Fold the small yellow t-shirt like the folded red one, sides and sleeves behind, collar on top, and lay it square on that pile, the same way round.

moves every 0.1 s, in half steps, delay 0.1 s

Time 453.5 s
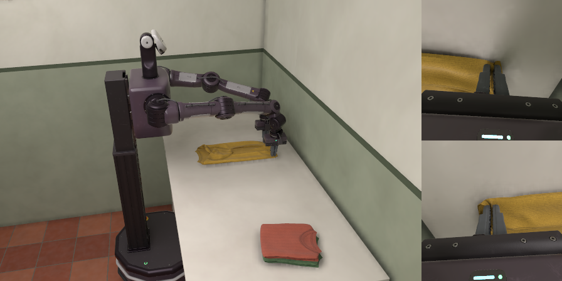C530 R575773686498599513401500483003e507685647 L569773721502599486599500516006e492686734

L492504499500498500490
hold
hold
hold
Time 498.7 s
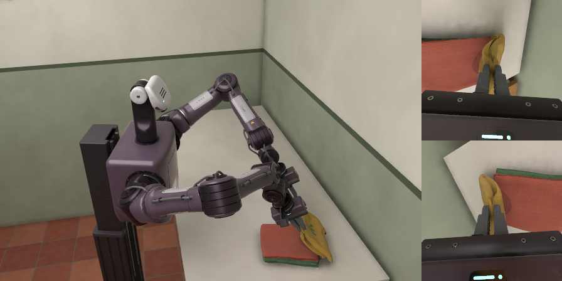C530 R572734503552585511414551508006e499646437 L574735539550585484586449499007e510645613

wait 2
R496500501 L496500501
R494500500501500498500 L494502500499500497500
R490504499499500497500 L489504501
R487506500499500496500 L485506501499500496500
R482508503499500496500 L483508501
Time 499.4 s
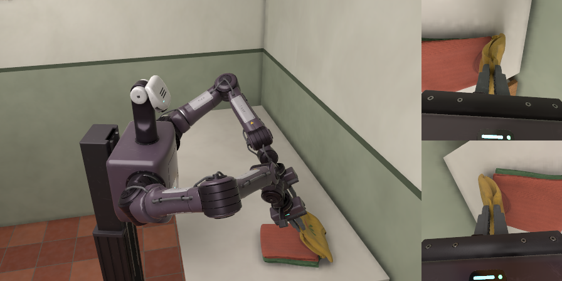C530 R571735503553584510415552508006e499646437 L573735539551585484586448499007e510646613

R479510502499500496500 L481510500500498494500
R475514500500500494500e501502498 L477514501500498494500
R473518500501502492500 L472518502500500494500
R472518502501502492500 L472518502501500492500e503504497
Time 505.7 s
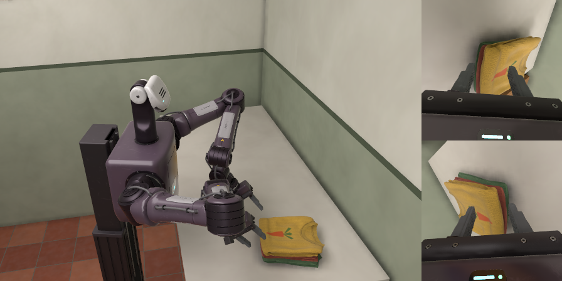C530 R534749504563577510422562508056e502658434 L535749541562577484578437501056e516662614

R499474496501500515500 L499472504500500515500
R501474496500498513504 L500474506500500515504
R504472495500498513500 L505474506502502513500
R504472495501500515500 L505472506502502513500
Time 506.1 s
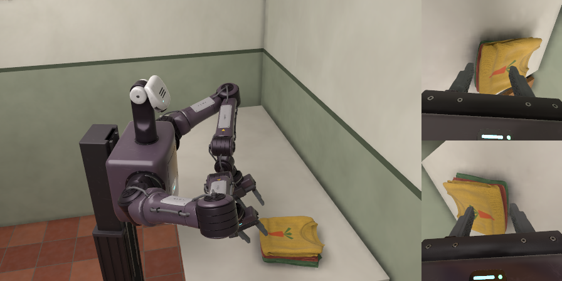C530 R534743503554583511416554508060e497654429 L536743542552584484585447500060e512659620

R504472493501500515500 L506472506501500515500
R507472492500498515504e483486488 L508472509500500515504
R511472491500498513500e484486491 L510470509500500513500
R511470493500500513500 L513470511502500513500
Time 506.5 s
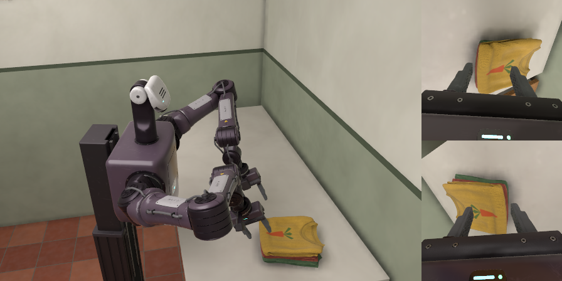C530 R536737501544589511410544507064e493652425 L538737544543589484590456499064e508657625

R511470491501500515500 L514470509501502515500
R514470488501500515503 L516470509500502515503
R516468488500500513500 L517470512502500513500e489478503
R516468488500498513500 L517470512502500513500e487464496
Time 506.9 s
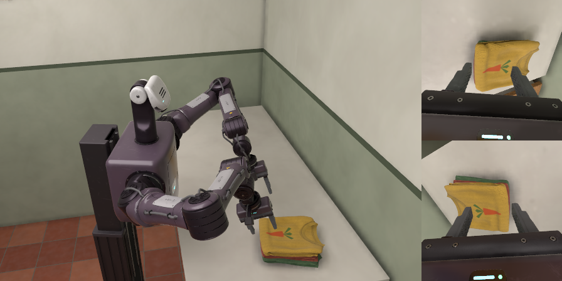C530 R539730499534593512406534508067e490650423 L541731546533593484594466498067e505655628

R516470488500498513500 L518468510500502513500e491474495
R518472489500500513503 L518470510500502513500e494480494
R516476490501500511500 L517476512501500511500e497484491
R513480493501500509500 L514482509502500507503
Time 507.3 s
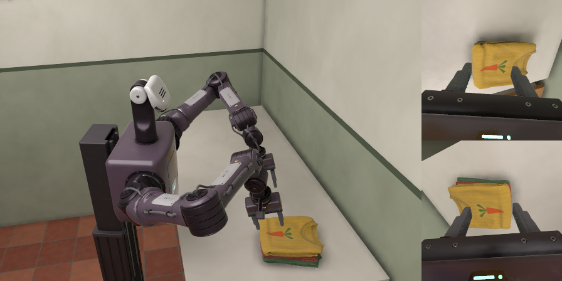C530 R543724496525596512403524507070e490647424 L546724548523596485597476497067e502649627

R508486494 L509486505501500504500
R504492495499500502500 L503492503
L499496502
hold
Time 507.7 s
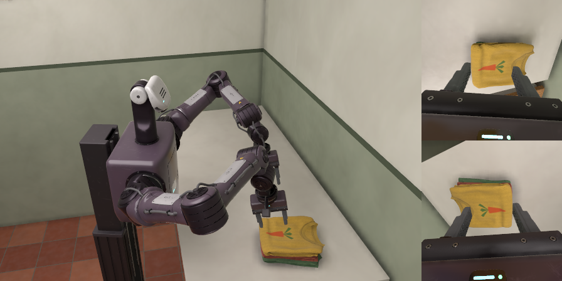C530 R545722495522597513402521507070e490647425 L548722550520597485598479496070e502647627

hold
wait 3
R494498500 L496498501
R490496499500500500505 L491496503500500500505
R484492497 L484492505
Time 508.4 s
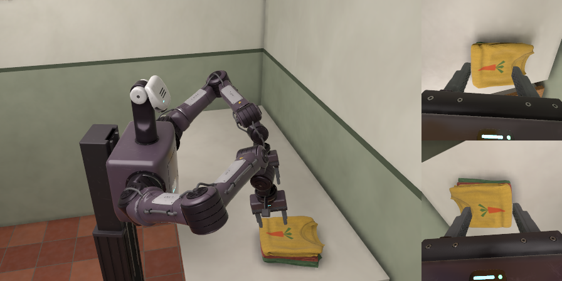C530 R545722495522597513402521507070e490647425 L548722550520597485598479496070e502647627

R477490495500500500511 L477490507500500500511e488488505
R471488493e482484492 L470488509e483484507
R464486493500500500517e475476494 L467486511500500500517e482486511
R463484492e476484490 L465484512e481490513
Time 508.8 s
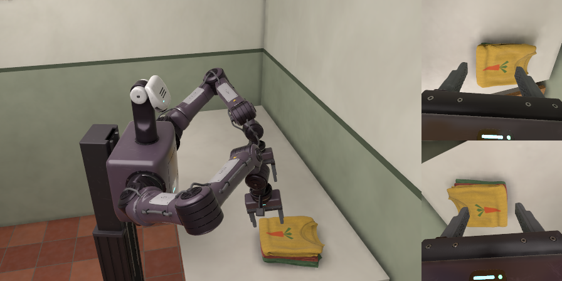C530 R540720494522597513402521507085e487645423 L543720551520597485598479496087e499645629

R463486490500500500506e481494488 L465486512500500500506e481494513
R465486491 L467486513e479490512
R465486491500500500506 L467486513500500500506e474484511
R464486493e478490491 L465486512e474488511
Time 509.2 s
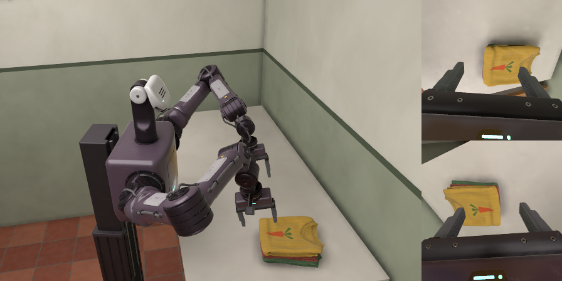C530 R532717492522597513403521507099e481643419 L535717554521597485598479497099e494643632

R464486493499500502506e473482493 L463486511500500500506
R464486493e473488492 L465486512
R464486493500500500504e476496488 L467486513499500502504
R469488492 L472488510
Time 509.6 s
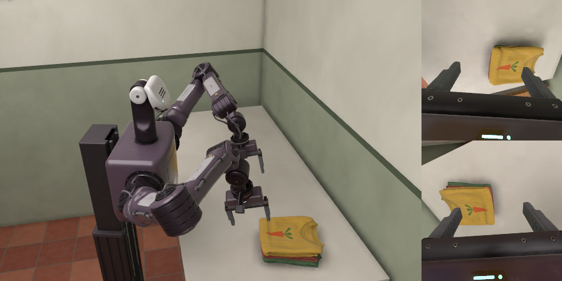C530 R525714490522597513402521507109e475640417 L528714557521597485598479497109e488642636

R475490494 L477490507e486494506
R482494496 L484492505
R488494498 L489494503
L493498502
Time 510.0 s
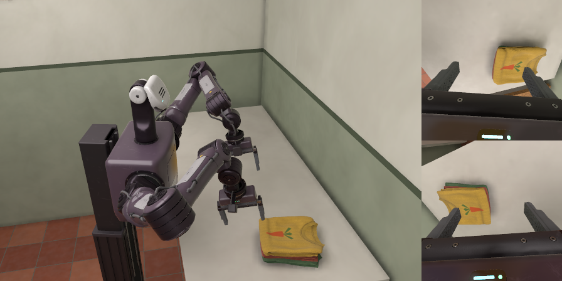C530 R520712489522597513402521507109e471640414 L524712558520597485598479497109e484641639

hold
hold
L498498499
hold
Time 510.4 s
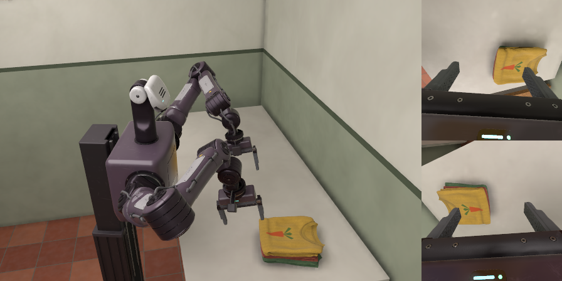C530 R520712489522597513402521507109e471640414 L523712559520597485598479497109e484642639

hold
hold
hold
hold
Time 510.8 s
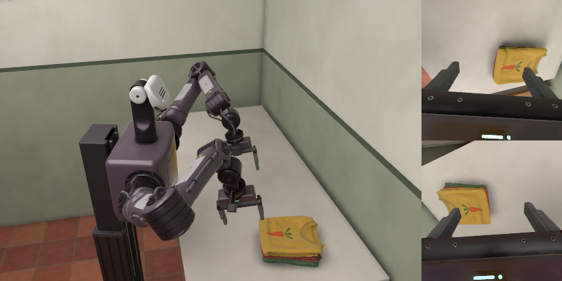C530 R520712489522597513402521507109e471640414 L523712558520597485598479497109e484641639

hold
hold
hold
hold
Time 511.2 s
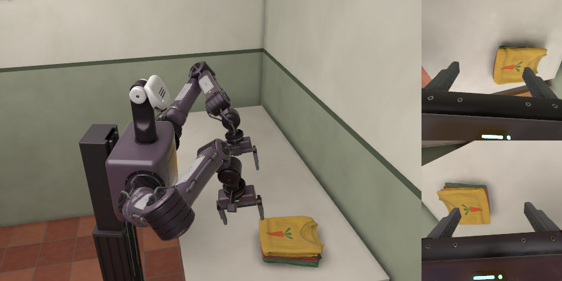C530 R520712489522597513402521507109e471640414 L523712558520597485598479497109e484641639

done
